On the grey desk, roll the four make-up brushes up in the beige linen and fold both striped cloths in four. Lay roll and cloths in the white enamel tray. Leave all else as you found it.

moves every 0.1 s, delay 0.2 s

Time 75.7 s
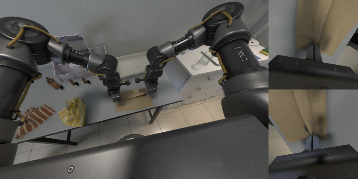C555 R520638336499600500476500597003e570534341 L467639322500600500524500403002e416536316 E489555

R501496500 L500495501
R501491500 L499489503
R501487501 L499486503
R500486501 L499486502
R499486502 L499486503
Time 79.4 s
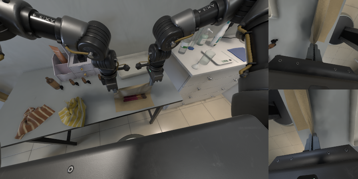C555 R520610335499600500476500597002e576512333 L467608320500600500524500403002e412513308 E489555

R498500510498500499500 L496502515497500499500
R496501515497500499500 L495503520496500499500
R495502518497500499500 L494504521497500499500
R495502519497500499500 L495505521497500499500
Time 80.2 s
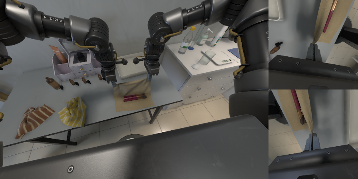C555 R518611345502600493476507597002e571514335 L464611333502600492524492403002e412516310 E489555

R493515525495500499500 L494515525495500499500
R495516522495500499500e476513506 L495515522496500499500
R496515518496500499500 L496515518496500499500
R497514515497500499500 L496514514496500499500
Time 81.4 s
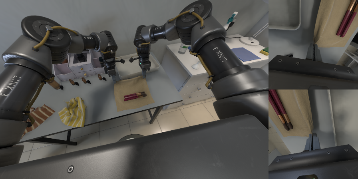C555 R513630366506596474477527593002e547533341 L459630353507596473523472407002e429536317 E489555

R497517511496500499500 L498517511496500499500e536540498
R498509507498500499500 L499509507e527532497
R499503503 L501503502e513516497
L500499501e503502499
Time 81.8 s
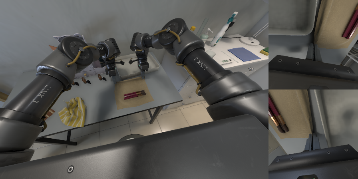C555 R512637370508594468477533591002e535544340 L458637358509594467523466409002e441549317 E489555

Le500499501
hold
hold
hold
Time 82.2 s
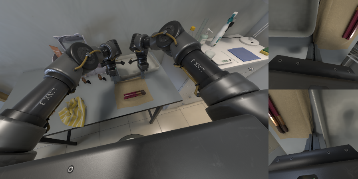C555 R511637371508594468477533591002e532545340 L458638358509594467523466409002e445553317 E489555

hold
R500500500499500500510 L500500499499500500510
R500500500499500500507 L500500500499500500507
R500500499500500500500 L500500500
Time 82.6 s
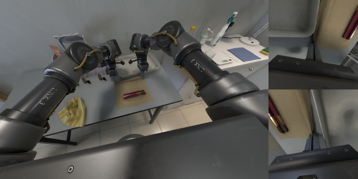C555 R511637371508594467477533591002e532545340 L458638358509594467523466409002e444553317 E489555

hold
R500499500500500500509 L500499499501500500507
R500499500 L500498500
R500497500501500500511 L499497500500500500511
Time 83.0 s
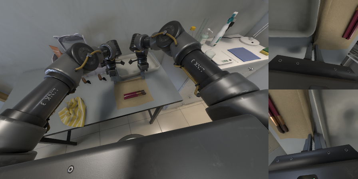C555 R511637371508594467477534591009e532545339 L458638358509594466523465409009e445553317 E489555

R500489500503500501500 L499490501502500501500
R501480501505500501500 L499481500505500502500e481475502
R502474500507500502500 L498474500507500502500e471467502
R502474499507500502500 L498474498507501501500e468471501
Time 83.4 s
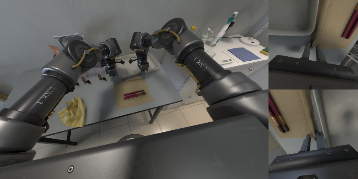C555 R512635371507595469477532592020e534544339 L458635358508595469523468408020e444551317 E489555

R502480497506500502500 L499480496506501501500e472476499
R503488495504500501503 L501487493505500501503
R504493490504500501500 L502492489504500501500
R504493487504500501500 L503493485503500501500
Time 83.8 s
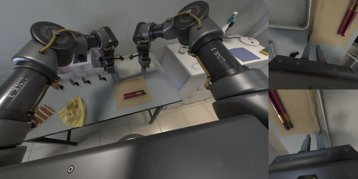C555 R512626370505597478476522595020e545533341 L457626358506597478523477405020e432539317 E489555

R504494482504500501500 L504494481503500501500e478489497
R505495479503500501500 L505495478503500501500e477489496
R507496477503500501500 L505496476503500500500
R507496476503500501500 L504496474503500500500
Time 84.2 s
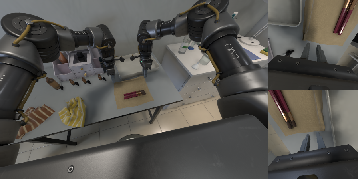C555 R514623364504599484476517596023e555529341 L458623351504598483524482405023e422534316 E489555

R507497475503500501500 L505496473503500500500
R507498474503500501500 L505497472504500501500
R507498474503500501500 L505499472504500501500
R506499474503500501500 L505500472503500501500
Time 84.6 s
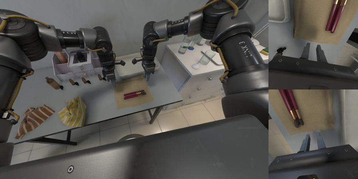C555 R517622355503599488476512596023e565527340 L461622341504599488524487404023e413531314 E489555

R506501473503500501500 L505501473502500501500
R506503473503500500500 L506502473502500501500
R506505472503500500500e508499498 L506505473503500501500e499501501
R507507471503500501500e507501499 L507508472503500500500e501502500
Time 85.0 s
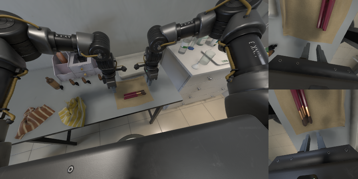C555 R520622344501600493476507597023e573526339 L463622330502600493524492403023e409531313 E489555

R507510469502500501500e506504500 L506510470503500500500
R507512468502500501500 L507511469502500501500
R507513467502500501500 L507513469502500501500
R507514468503500501500 L507514470502500501500
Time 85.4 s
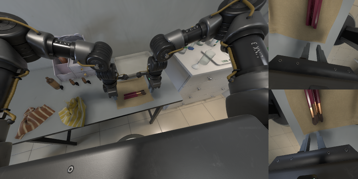C555 R522625332500600497476503597023e576527339 L465625318501600497524497403023e408532314 E489555

R505509480 L505509480502500500500
R502503492
R500500499
hold
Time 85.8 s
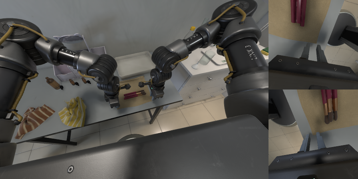C555 R525630322499600501476499597023e575531340 L468630308500600500524500403023e412536315 E489555

hold
R500507502500500500497 L504507500500500500497
R499515504 L508515500500500500496
R500518505 L509518500
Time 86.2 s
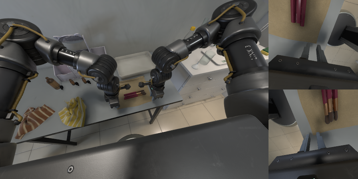C555 R525630322499600500476499597023e575531340 L468630308501600500524500403023e413536315 E489555

R500516504 L507515500
R500512502 L503512500
R499509499 L501509499
R499507500 L500508499
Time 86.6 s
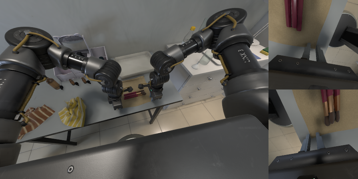C555 R524637323499600500476500597020e575537340 L471636308500600500524500403019e416542316 E489555

R500506500 L500506500
L500503501
R500501500500500500497 L500501500500500500497
R500501500500500500496
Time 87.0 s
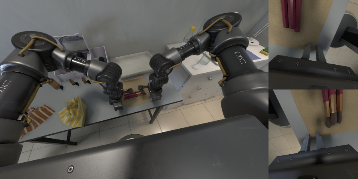C555 R524639323499600500476499597020e574540341 L471639308500600500524500403019e417544317 E489555

R500501500500500500508
R500501500500500500510 L500501500500500500491
hold
R500501500500500500493 L500501500500500500509
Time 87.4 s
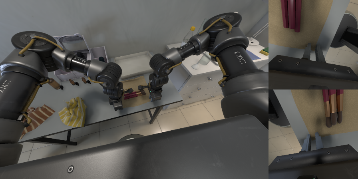C555 R524639323499600500476499597018e574540341 L471639308500600500524500403010e417545317 E489555

hold
hold
hold
hold
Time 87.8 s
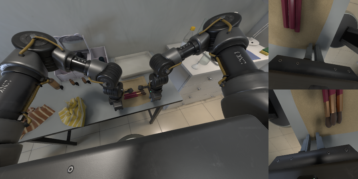C555 R524639323499600501476499597018e574540341 L471639308500600500525500403009e417544317 E489555

hold
hold
hold
hold
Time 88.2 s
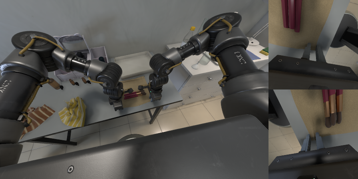C555 R524639323499600501476499597018e574540341 L471639308500600500525500403018e417544317 E489555

hold
R500501501500500500496 L499501501500500500495
R500501502500500500491 L499501502500500500491
R499501503 L499501503
R499501503500500500497 L499501502499500500497
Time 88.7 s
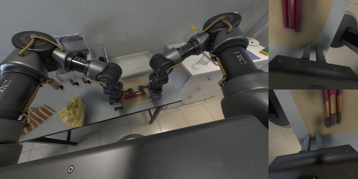C555 R524639324499600501476499597014e574540341 L471639309500600500525500403018e417544317 E489555

R499501503 L499501502
R500501502 L499501503500500500495
R500501502
R500501503 L499501503
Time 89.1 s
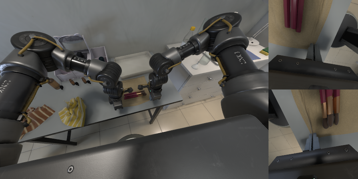C555 R524639325499600501476499597002e574540341 L471639309500600500524499403002e416544317 E489555

hold
hold
hold
hold
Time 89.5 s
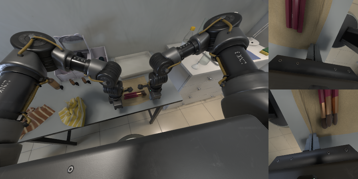C555 R524639325499600500476499597002e574540341 L471639310500600500525500403001e416544317 E489555

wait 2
R500496502497500499500 L499496502498500500500
R500490503495500498500e501489499 L498490504495500499500
R499487505494500498500e499486498 L498487505494500499500
R499488504494500499500 L498488505494500498500
R499489505494500499500 L498489505494500498500
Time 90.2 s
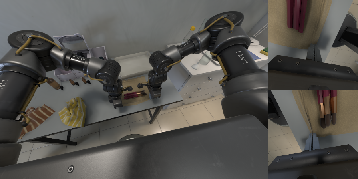C555 R524637326501600497476503597002e575538341 L470637311501600497525497403001e415543316 E489555

R499490506494500498500 L498490507493500499500e493491499
R498491508494500498500 L498491508493500499500
R498492509494500498500 L497492509494500499500
R498494509494500498500 L497494508494500498500
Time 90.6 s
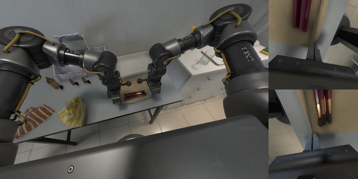C555 R523633328503599489476512596002e575534340 L470633313503599488524488404001e411540316 E489555

R498495509493500498500 L498495509494500498500
R498496509493500498500 L498497509493500499500
R498497509493500498500 L497498509493501499500
R498498510493500498500 L497498509493501499500
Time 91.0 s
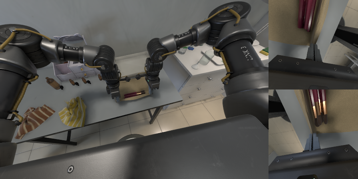C555 R522630332505598480476521595002e573533341 L469630317506598479524479405001e410539315 E489555

R498499510493500498500 L497498509493500498500
R498499509493500498500 L498499509492500498500
R498499509493500498500 L498499509493500498500
R499500509494500498500 L498500509493500499500e509499502
